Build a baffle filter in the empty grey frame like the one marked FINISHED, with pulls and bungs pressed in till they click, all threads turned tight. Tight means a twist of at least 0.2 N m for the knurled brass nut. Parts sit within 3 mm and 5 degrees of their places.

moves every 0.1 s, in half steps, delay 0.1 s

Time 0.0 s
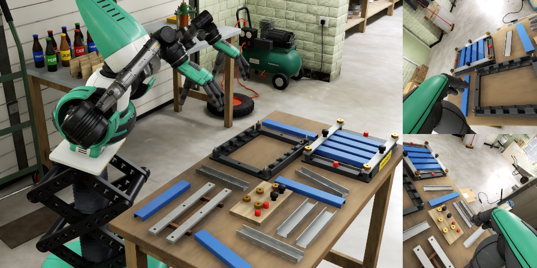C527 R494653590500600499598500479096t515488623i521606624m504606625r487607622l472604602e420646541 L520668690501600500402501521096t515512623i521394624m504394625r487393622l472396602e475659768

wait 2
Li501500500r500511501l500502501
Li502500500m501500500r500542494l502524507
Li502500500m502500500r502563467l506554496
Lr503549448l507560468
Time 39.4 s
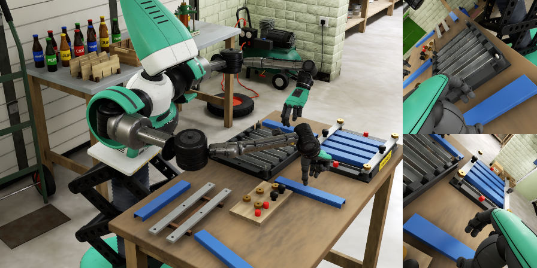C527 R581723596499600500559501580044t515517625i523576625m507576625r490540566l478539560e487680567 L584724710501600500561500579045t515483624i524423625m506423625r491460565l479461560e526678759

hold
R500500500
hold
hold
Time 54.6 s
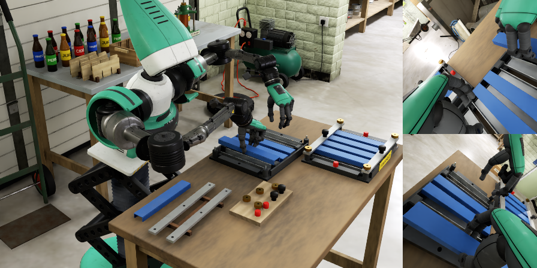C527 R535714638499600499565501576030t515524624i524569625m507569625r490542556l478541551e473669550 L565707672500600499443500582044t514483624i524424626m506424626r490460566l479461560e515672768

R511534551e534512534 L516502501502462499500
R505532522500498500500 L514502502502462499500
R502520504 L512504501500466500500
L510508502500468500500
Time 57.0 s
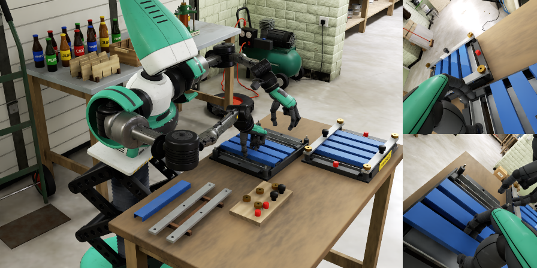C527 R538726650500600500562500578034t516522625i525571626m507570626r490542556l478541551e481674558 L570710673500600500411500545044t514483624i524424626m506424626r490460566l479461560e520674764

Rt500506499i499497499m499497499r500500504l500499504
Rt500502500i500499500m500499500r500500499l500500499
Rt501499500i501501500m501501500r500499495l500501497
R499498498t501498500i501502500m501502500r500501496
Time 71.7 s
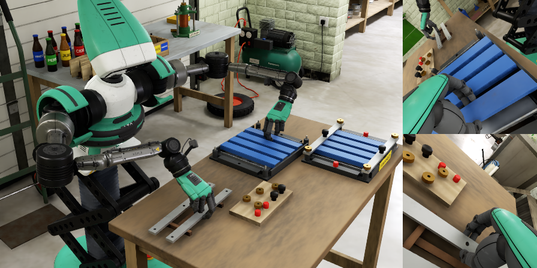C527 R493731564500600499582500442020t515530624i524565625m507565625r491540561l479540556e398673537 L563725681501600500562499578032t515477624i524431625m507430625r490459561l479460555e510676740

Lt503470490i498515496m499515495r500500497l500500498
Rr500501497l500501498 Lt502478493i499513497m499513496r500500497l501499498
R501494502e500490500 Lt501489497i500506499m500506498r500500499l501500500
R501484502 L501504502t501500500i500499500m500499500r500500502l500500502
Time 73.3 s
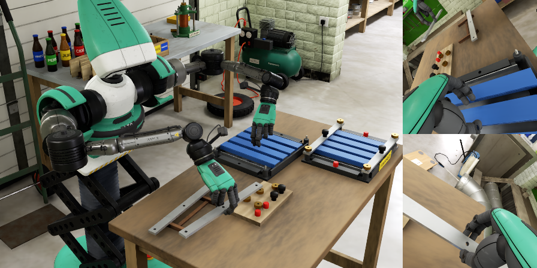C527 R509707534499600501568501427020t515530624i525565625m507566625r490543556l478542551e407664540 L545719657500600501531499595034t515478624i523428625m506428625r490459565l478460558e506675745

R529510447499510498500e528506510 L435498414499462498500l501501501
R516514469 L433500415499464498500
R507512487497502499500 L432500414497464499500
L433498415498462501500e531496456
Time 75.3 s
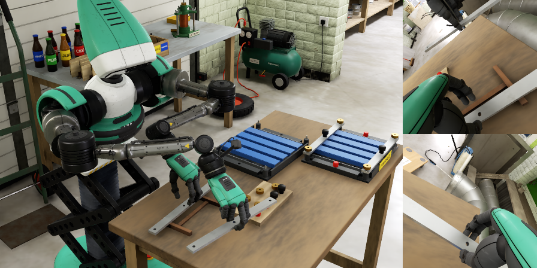C527 R515710524500600500564500423020t515530624i524565625m507566625r490543556l478542551e414665542 L481724573500600500418500558035t515478624i523428625m506428625r490460566l479461559e512675656

hold
hold
hold
L499506503
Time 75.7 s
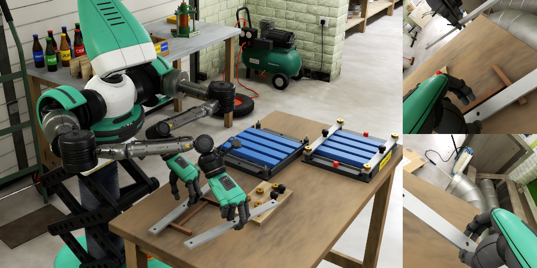C527 R515710524500600500564500423020t516530624i523565625m505565625r490543556l478542551e414665542 L481724573500600500418500557035t515478624i523428625m506428625r490460566l479461559e512675656

L499514503500502500500
L499520503
L499522503t500498500i501501500m500503500
L500518500t500492500i501507500m500509500
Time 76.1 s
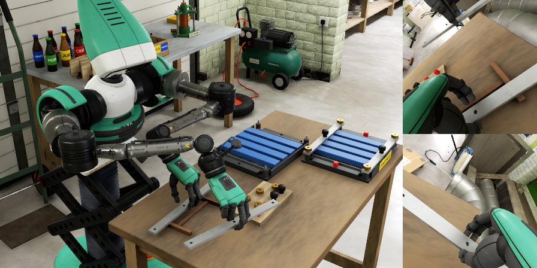C527 R515710524500600500564500423020t516530624i523565625m505565625r490543556l478542551e414665542 L481728573500600500418500558034t515478624i523428625m506429625r490460566l479461559e512678656

Rt501529489m500486494 L500512500t500490500i500510500m500505500
L500506500t500496500i500504500m500505500
Lt500501500i500499500m500501500
Lt501489497i499504499m500506498r500500499l500500499
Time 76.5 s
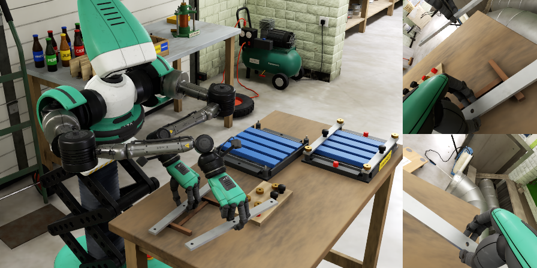C527 R515710524500600500564500423020t515530624i523565625m506565625r490543556l478542551e414665542 L481730573500600500418500558024t515474625i524434625m506435626r490460566l479461559e512678656

Lt502477492i498511497m500511495r500500497l500500497
Lt503469488i498515495m500515493
L498498501r500500497l501500497
L498488501m499515494r500500497
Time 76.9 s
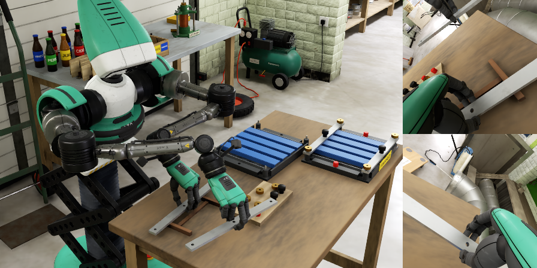C527 R515710524500600500564500423020t515530624i523565625m506565625r490543556l478542551e414665542 L481730573500600500418500558020t515471624i524436625m507436625r490460563l479461557e512678656

L498472501r500500497l501499498
L500446500r500500497l500499498e502470499
L503424501e503460501
L520412508500502500500r500499497l500500498e507460514
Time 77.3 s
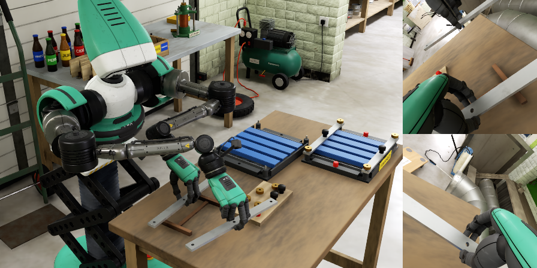C527 R515710524500600500564500423020t515530624i523565625m506565625r490543556l478542551e414665542 L481722573500600500418500558020t515471624i524436625m506436625r490460560l479460554e512676656

L540414515500506500500e518464534
L568440526500506500500e529476555
L589474532500506500500r499499499l500499499
L602492535500506500500
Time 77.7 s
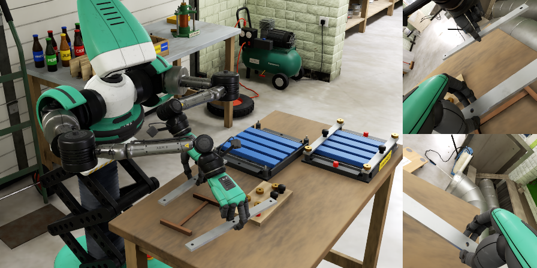C527 R514710524500600500564500423020t515530624i523565625m506565625r490543556l478542551e414665542 L492708577500600500421500561020t515471624i524436625m506436625r490459557l479460552e516668663

L603498537500506500500
L601498537500506500500m499515493r500498499l500499499
L600498536500506500500e517504572
L600498536500506500500e513502568
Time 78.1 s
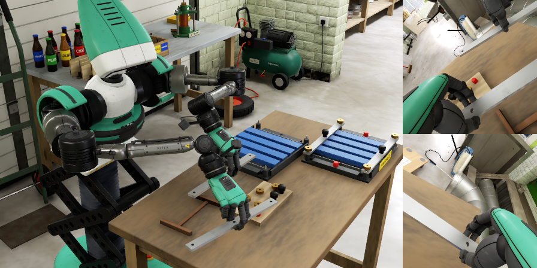C527 R515710524500600500564500423020t515530624i523565625m506565625r490543556l478542551e414665542 L514707585500600500424500565020t515471624i524436625m506436625r490458556l478458551e523671680

L601498537500506500500e509504561
L601498537500506500500e505506554
L600498536499506498500e503506548
L600498536499506498500e501506540
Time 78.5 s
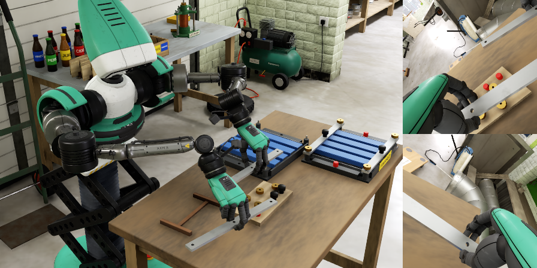C527 R515710524500600500564500423020t515530624i523565625m506565625r490543556l478542551e414666542 L537707593500600500427500568020t515471624i524436625m506436625r490457556l478458551e525671693

L598498537500506500500e500506534
L600496536500506500500e500504525
L601498537500506500500e499504516
L600498536499506498500e500504509
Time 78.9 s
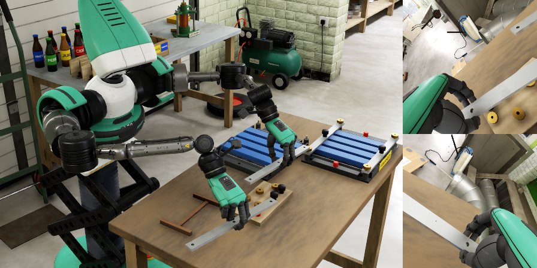C527 R515710524500600500564500423020t515530624i523565625m506565625r490543556l478542551e414666542 L561707602499600500431499572020t515471624i524436625m506436625r490457556l478458551e525673701

L600498536499506498500e500502500
L598498537500506500500e500502491
L597498535500506500500e501500479
L589502532499506498500
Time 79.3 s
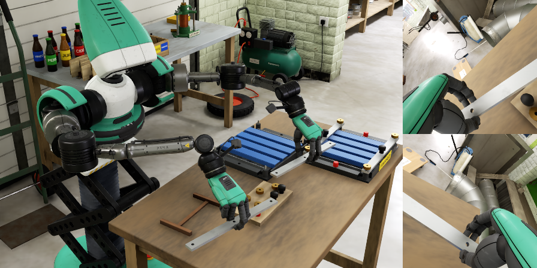C527 R515710524500600500564500423020t515530624i523565625m506565625r490543556l478542551e414665542 L584707610499600500434499575020t515471624i524436625m506436625r490457556l478458551e525673699

L576506528499506498500
L549510520
L523512509
L506508503501500497500
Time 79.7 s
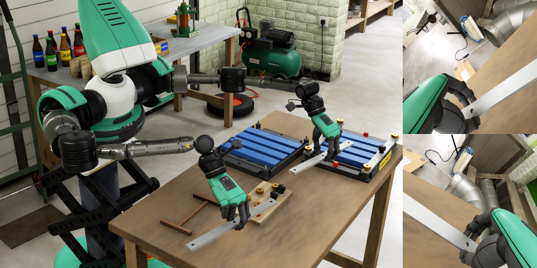C527 R515710524500600500564500423020t515530624i523565625m506565625r490543556l478542551e414665542 L595709614499600500436500577020t515471624i524436625m506436625r490457556l478458551e525674695

hold
hold
hold
B499503503
B494511511
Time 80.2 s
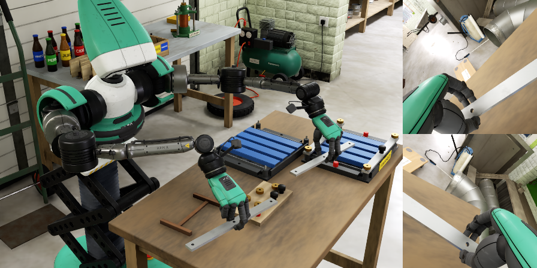C527 R515710524500600500564500423020t515530624i523565625m506565625r490543556l478542551e414665542 L596710614500600500436500577020t515471624i524436625m506436625r490457556l478458551e525675695

B488522522
L501496511 B483533531
Rt501529488 B480539537
B478540539
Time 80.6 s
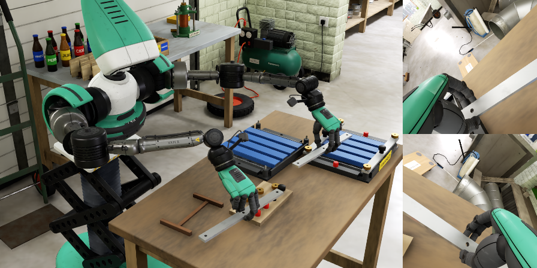C527 R524711540500600501568500427020t515530624i523565625m506565625r490543556l478542551e422665553 L600710634500600501431500573020t515471624i524436625m506436625r490457556l478458551e524675711

B480537537
B484530530
B489520521
L498498492 B495509510
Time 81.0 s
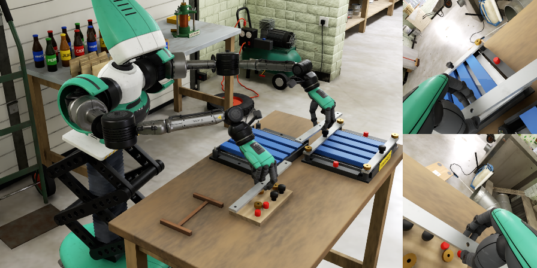C527 R540710574500600499576500435020t513530624i523564625m506565625r490543556l478542551e437665574 L605710676500600500424500565020t515471624i524436625m506436625r490457556l478458551e521675743

Rt504529489
hold
hold
hold
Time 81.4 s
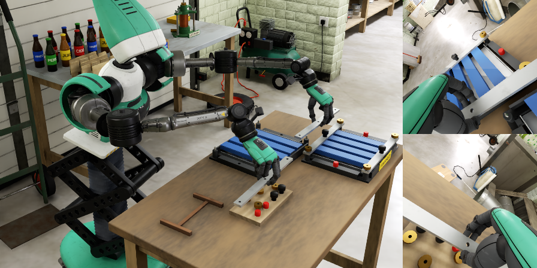C527 R542710577500600500577500436020t513530624i523564625m506565625r490543556l478542551e439665577 L605710680500600500423500564020t515471624i524436625m506436625r490457556l478458551e520675747

hold
hold
hold
hold
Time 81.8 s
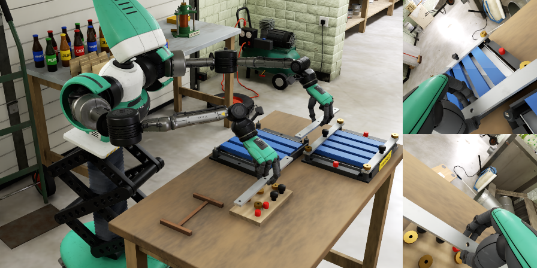C527 R542710578500600500577500436020t513530624i523564625m506565625r490543556l478542551e439665577 L605710681500600500423500564020t515471624i524436625m506436625r490457556l478458551e520675747

hold
R498498513t505529489
R494498528
R493500551
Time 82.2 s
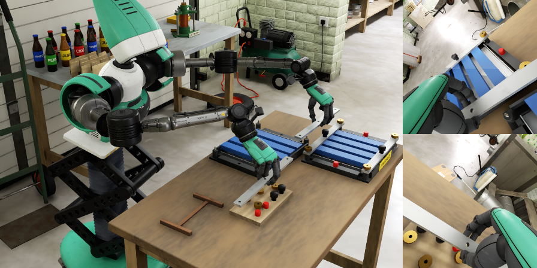C527 R542710579500600500577500436020t514530624i523564625m506565625r490543556l478542551e439665577 L605710681500600500423500564020t515471624i524436625m506436625r490457556l478458551e520675747

R491502573
R487504592
R487504604e520490517
R487504608
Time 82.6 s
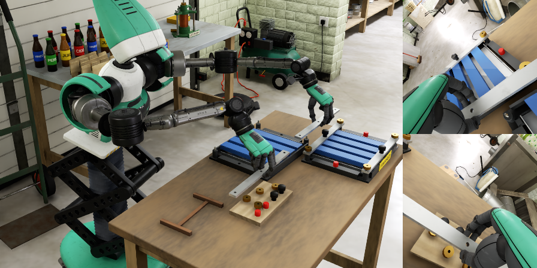C527 R540711593500600500577500436020t514530624i523565625m506565625r490543556l478542551e441665578 L605710681500600500423500564020t515471624i524436625m506436625r490457556l478458551e520675747

R486504607
R484504608501500502500
R484504608e537490537
R486504607
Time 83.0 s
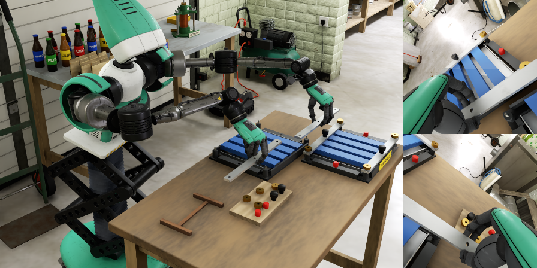C527 R537712617500600500577500436020t515530624i523565625m506565625r490543556l478542551e448664584 L605710681500600500423500564020t515471624i524436625m506436625r490457556l478458551e520675747

R486504607
R486504607
R486504607
R486504607e540494563
